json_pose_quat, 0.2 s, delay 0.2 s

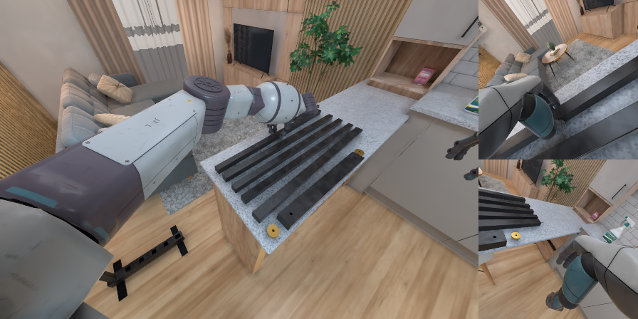R 802 -549 1000, 0 0 -100, 100 0 0, 75, tips 22 10 153, 30 105 155, 6 106 155. L 961 68 850, -1 0 -100, -53 -85 0, 23, tips 22 -41 152, 29 -85 154, 7 -85 154. Base. Head 20 46. Camera 211 27 1393, 65 24 -72, 34 -94 0
{"right": {"position": [0.802, -0.549, 1.000], "rotation": [0.002, 0.706, 0.708, -0.001], "gripper": 0.075, "thumb": [0.022, 0.010, 0.153], "index": [0.030, 0.105, 0.155], "middle": [0.006, 0.106, 0.155]}, "left": {"position": [0.961, 0.068, 0.850], "rotation": [0.002, 0.961, -0.276, -0.003], "gripper": 0.023, "thumb": [0.022, -0.041, 0.152], "index": [0.029, -0.085, 0.154], "middle": [0.007, -0.085, 0.154]}, "base": [0.000, 0.000, 0.000], "head": [0.350, 0.803]}

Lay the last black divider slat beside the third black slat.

{"right": {"gripper": 0.074, "thumb": [0.021, 0.011, 0.153], "middle": [0.006, 0.105, 0.155]}, "left": {"position": [0.961, 0.069, 0.847], "rotation": [0.003, 0.961, -0.277, -0.004], "gripper": 0.026, "thumb": [0.022, -0.040, 0.152], "index": [0.029, -0.086, 0.154], "middle": [0.006, -0.086, 0.154]}}
